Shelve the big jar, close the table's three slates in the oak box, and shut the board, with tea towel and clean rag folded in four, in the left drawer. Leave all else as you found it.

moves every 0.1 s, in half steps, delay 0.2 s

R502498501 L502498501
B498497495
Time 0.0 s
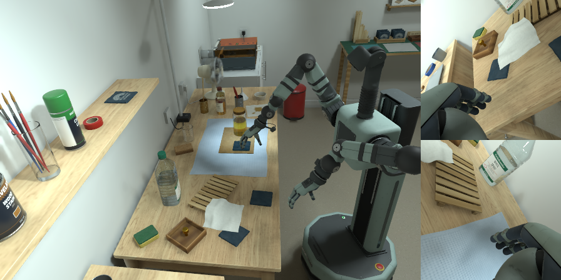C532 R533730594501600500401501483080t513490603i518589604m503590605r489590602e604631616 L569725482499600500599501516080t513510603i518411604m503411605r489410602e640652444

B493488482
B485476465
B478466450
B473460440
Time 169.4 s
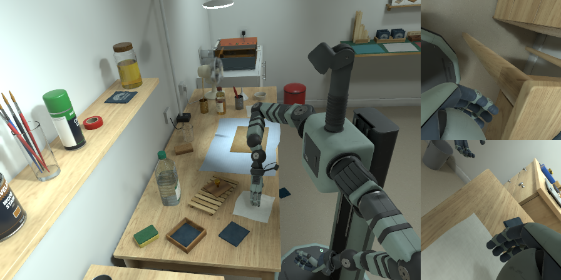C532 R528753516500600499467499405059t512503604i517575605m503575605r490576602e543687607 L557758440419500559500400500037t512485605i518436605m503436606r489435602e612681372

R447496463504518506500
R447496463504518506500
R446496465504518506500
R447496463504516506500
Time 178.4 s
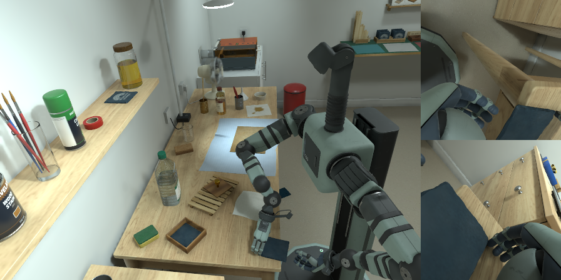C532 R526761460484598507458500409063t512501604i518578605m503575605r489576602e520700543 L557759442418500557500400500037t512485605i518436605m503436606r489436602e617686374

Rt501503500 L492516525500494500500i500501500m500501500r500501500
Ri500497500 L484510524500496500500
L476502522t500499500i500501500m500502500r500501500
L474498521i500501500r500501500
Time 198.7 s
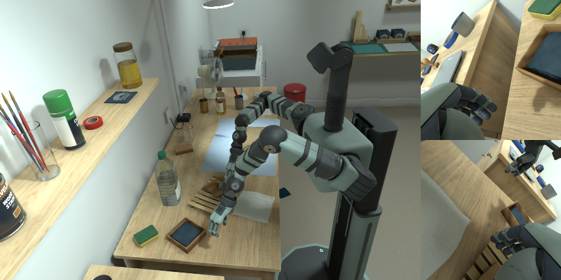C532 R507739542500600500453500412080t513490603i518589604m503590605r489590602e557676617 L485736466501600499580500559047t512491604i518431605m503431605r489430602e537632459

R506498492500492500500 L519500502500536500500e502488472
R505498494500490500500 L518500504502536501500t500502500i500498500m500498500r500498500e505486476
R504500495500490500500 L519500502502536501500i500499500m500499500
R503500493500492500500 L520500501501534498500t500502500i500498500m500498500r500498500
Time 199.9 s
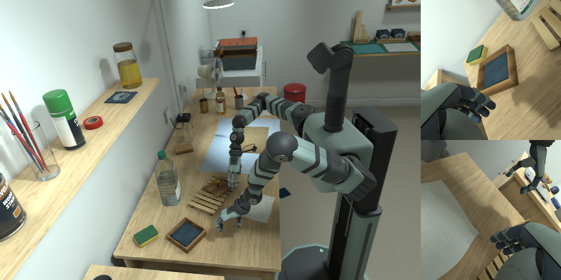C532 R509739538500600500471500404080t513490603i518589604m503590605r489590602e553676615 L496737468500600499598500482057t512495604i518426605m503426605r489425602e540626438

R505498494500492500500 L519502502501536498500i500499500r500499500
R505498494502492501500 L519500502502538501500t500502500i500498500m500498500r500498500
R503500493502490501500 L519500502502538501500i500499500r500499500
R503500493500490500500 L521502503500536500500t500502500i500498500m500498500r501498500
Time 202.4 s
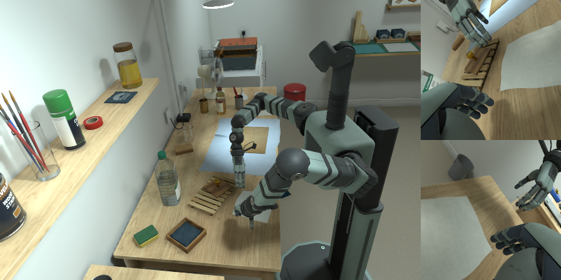C532 R517739542500600500495500400080t513490603i518589604m503590605r489590602e555677621 L515738479500600500539500408070t512502604i518419605m503420605r490419602e548630431

B462460498
B459457498
B457454498
B455451498
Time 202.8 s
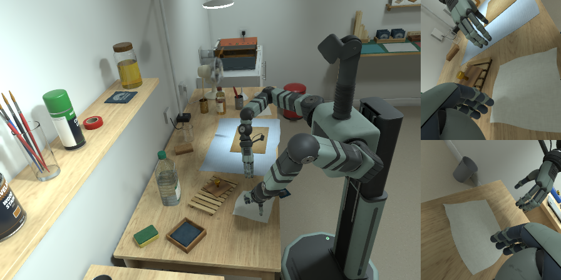C532 R530739560500600500495500400080t513490603i518589604m503590605r489590602e570677641 L528738497500600500539500408070t512502604i518419605m503420605r490419602e562630450

B453450498
B452449497
B451449497
B452449497
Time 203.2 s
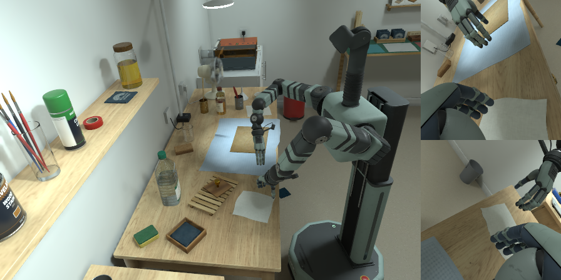C532 R548739585500600500494500400080t513490603i518589604m503590605r489590602e588677665 L545738522500600500538500408070t512502604i518419605m503420605r490419602e579630474

B454451498
B456453498
B458455498
B461458498
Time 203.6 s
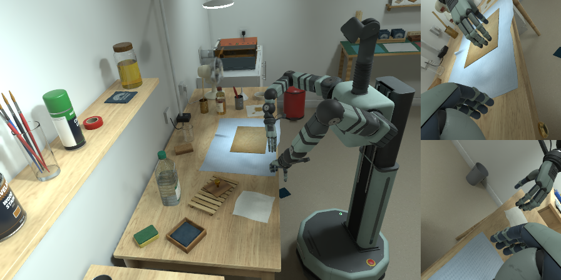C532 R567739610500600500493500400080t513490603i518589604m503590605r489590602e607677689 L564738547500600500537500407070t512502604i518419605m503420605r490419602e597630499

B464463498
B469467498
B474472499
B479477499
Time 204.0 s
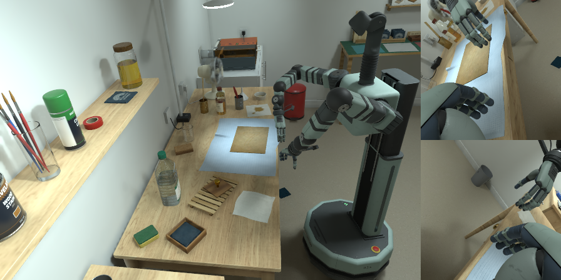C532 R582739630500600500493500400080t513490603i518589604m503590605r489590602e622677707 L579738567500600500537500407070t512502604i518419605m503420605r490419602e611630517

B483483499
B489488500
B495494500
B498497500
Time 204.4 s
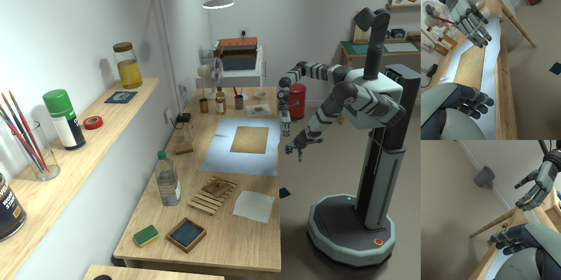C532 R590739640500600500492500400080t513490603i518589604m503590605r489590602e629677716 L586738577500600500537500407070t512502604i518419605m503420605r490419602e617630526

B498494500
B496486500
B493479500
B491472500
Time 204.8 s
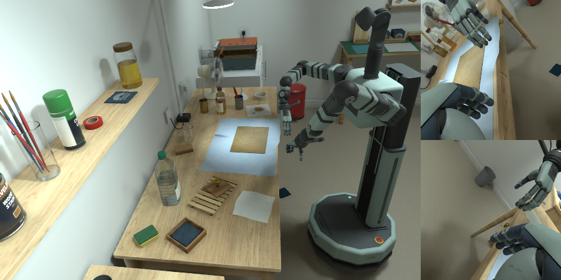C532 R591739641500600500492500400080t513490603i518589604m503590605r489590602e630677719 L587738578500600500537500407070t512502604i518419605m503420605r490419602e618630529

B489466500
B487460500
B485456500
B484451500
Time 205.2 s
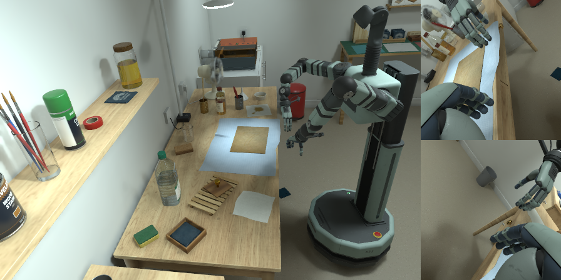C532 R595739655500600500492500400080t513490603i518589604m503590605r489590602e634677734 L590738592500600500537500407070t512502604i518419605m503420605r490419602e622630544

B483447500
B482443500
B481440500
B480437500
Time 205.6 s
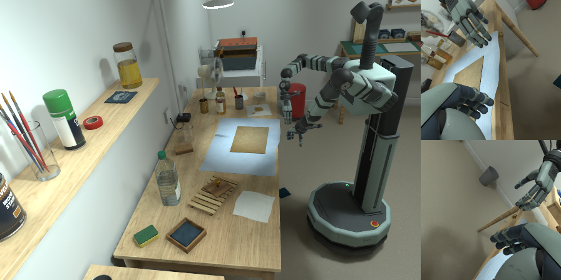C532 R600739678500600500492500400080t513490603i518589604m503590605r489590602e639677757 L596738615500600500537500407070t512502604i518419605m503420605r490419602e627630567

B479436500
B478435500
B478435500
B479435500
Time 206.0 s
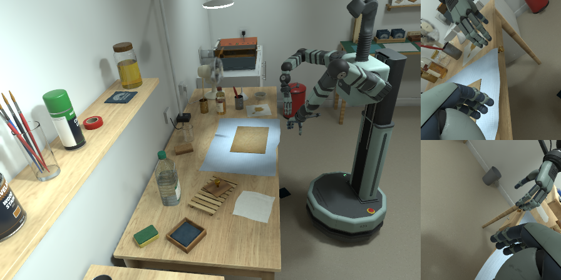C532 R606739706500600500492500400080t513490603i518589604m503590605r489590602e646677786 L602738643500600500537500407070t512502604i518419605m503420605r490419602e634630596

B480436500
B480437500
B480440500
B481443501
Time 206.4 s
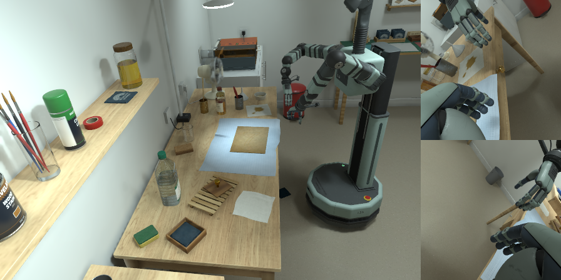C532 R613739735500600500492500400080t513490603i518589604m503590605r489590602e653677815 L609738672500600500537500407070t512502604i518419605m503420605r490419602e641630625

B483447500
B485451500
B486456500
B487461500
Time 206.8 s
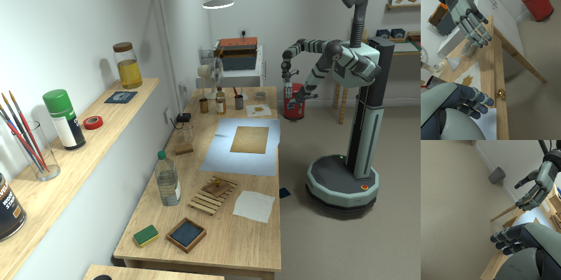C532 R619739761500600500493500400080t513490603i518589604m503590605r489590602e658677839 L615738698500600500537500407070t512502604i518419605m503420605r490419602e646630649

B489467500
B491473500
B493479500
B496486500
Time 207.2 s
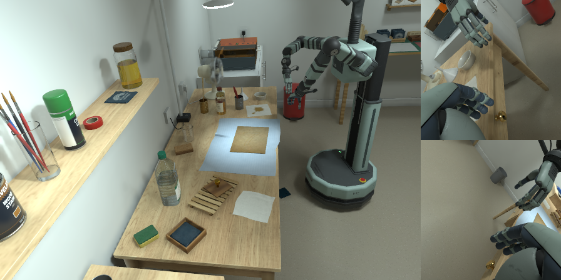C532 R623739777500600500493500400080t513490603i518589604m503590605r489590602e662677854 L619738714500600500537500407070t512502604i518419605m503420605r490419602e650630664

B498493500
hold
hold
hold
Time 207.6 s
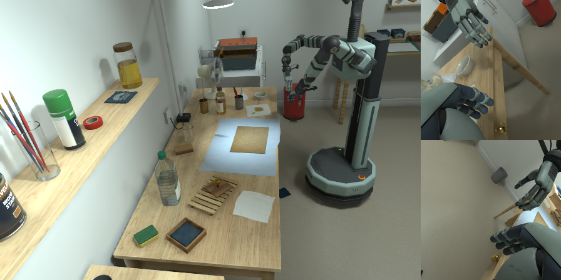C532 R624739783500600500492500400080t513490603i518589604m503590605r489590602e663677858 L620738720500600500537500407070t512502604i518419605m503420605r490419602e651630668

hold
hold
R507514499 L503514499502500501500
R511532496497500501500 L502534496505500503500
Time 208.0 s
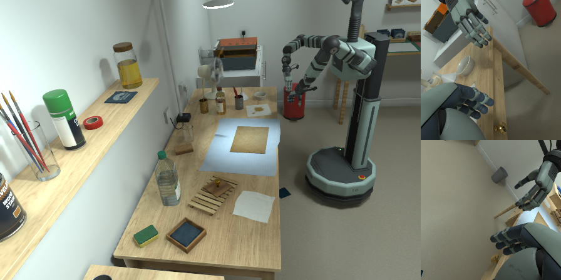C532 R624739782500600500493500400080t513490603i518589604m503590605r489590602e663677858 L620738719500600500537500407070t512502604i518419605m503420605r490419602e651630668

R513550495493500501500 L503554495509500504500
R517564497493502501500 L502566496513500504500
R521570497493502501500 L504572497515502505500
R521568497493502501500 L502570496513502506500
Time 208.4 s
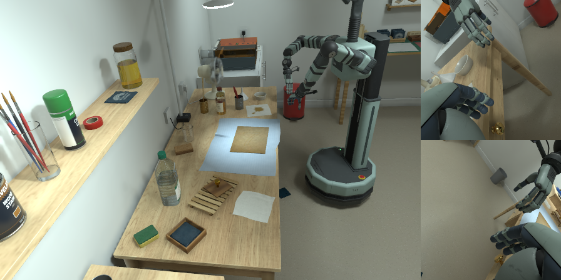C532 R626747782500600497492497400080t513490603i518589604m503590605r489590602e665680859 L620747719498600505536505407070t512502604i518419605m503420605r490419602e646641665

R517556497495502502500 L504558497509500504500
R512540497495500502500 L504540497507500503500
R507520499 L503520499
L501506498
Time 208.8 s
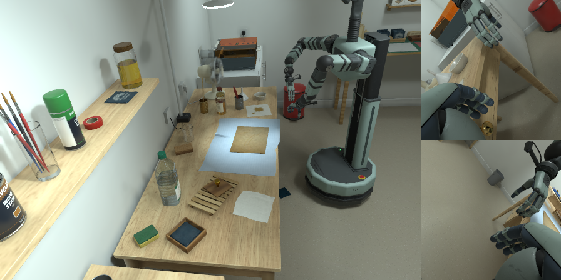C532 R630761781499600492491492401080t513490603i518589604m503590605r489590602e666685859 L620761719495599513536514408070t512502604i518419605m503420605r490419602e643656662

R503498499
L503498499
Ri500499500
Rt514507502i500505498m500503500r500501500
Rt540532497i502517492m500512497r500507498
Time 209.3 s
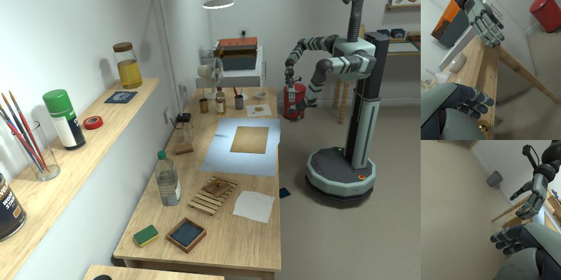C532 R630763781499600491491491401080t513490603i518589604m503590605r489590602e667685859 L620763719495599514535515408070t512502604i518419605m503420605r490419602e643657662

Rt550558483i503524486m500523493r499517492
Rt534576466i504525480m500530486r497522488
Rt500572460i503518484m500526485r497523484
Rt483548471i502509490m501514490
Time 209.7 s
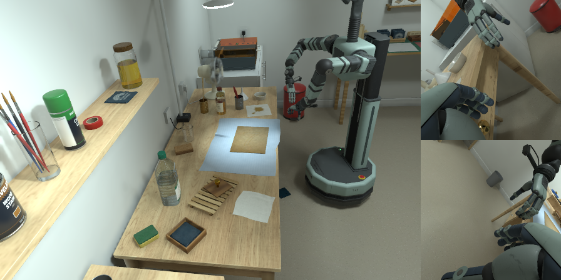C532 R630763781499600491491491401068t558526598i520607595m503606602r488601598e667685859 L620763719495599514535515408070t512502604i518419605m503420605r490419602e643657661

Rt485523486i501504495m501508492r499509491
Rt491509494r499504495
Rt496503498i500501498
R503502499t497502500i500501499e501512498 L503502499
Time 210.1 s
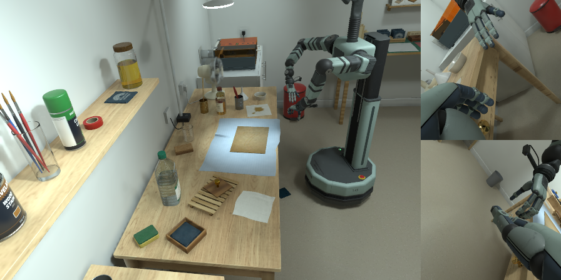C532 R630762781499600491491491401025t550585563i522619583m504627588r486620584e667685859 L620762719495599514535515408070t512502604i518419605m503420605r490419602e643657661

R503508499r500501500e501516498 L503508499
R503516499e496518498 L503514499e501520498
R501522498t500499500e496524498 L501522498e501526498
R501526498t499500500e498530499 L501528498e501532498
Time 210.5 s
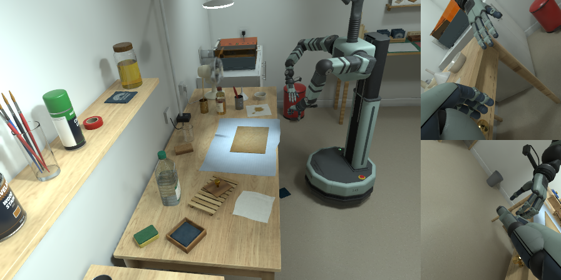C532 R630764781499600491491491401025t547587562i522621581m504629586r485622581e667688859 L620764719495599514535515408070t512502604i518419605m503420605r490419602e643659661

R503532499e498536499 L501532498e500536500
R501538498r500500499e498542499 L503538499e500542500
R500544500e497546496 L503544499e499548502
R500550500r500500499e497546496 L501550498e496552503
